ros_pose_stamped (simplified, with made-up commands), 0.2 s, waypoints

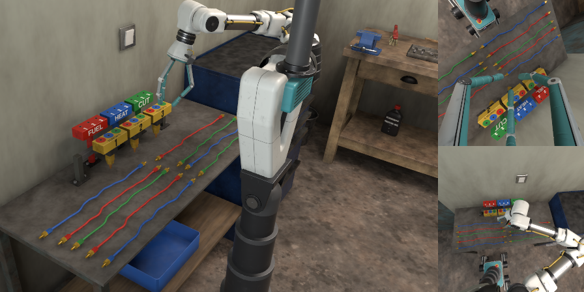R 448 -190 286, 13 29 -95, 88 40 24, 40, tips 0 -27 200, 23 13 200, -23 13 200. Base. Camera -289 876 929, 38 -76 -53, -87 -49 8
pose: {position: {x: 0.4484, y: -0.1902, z: 0.2865}, orientation: {x: -0.524, y: -0.836, z: -0.159, w: 0.021}}
gripper: {position: 0.0403}
thumb: {thumb_x: 0.0000, thumb_y: -0.0268, thumb_z: 0.1998}
index: {index_x: 0.0230, index_y: 0.0130, index_z: 0.1998}
middle: {middle_x: -0.0231, middle_y: 0.0130, middle_z: 0.1998}
base: {forward: 0.0000, left: 0.0000, turn_left: 0.000}

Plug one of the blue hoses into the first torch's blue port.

pose: {position: {x: 0.4314, y: -0.2299, z: 0.2721}, orientation: {x: -0.522, y: -0.850, z: -0.071, w: 0.008}}
gripper: {position: 0.0401}
thumb: {thumb_x: 0.0000, thumb_y: -0.0270, thumb_z: 0.1998}
index: {index_x: 0.0230, index_y: 0.0135, index_z: 0.1994}
middle: {middle_x: -0.0230, middle_y: 0.0135, middle_z: 0.1994}
base: {forward: 0.0000, left: 0.0002, turn_left: 0.000}
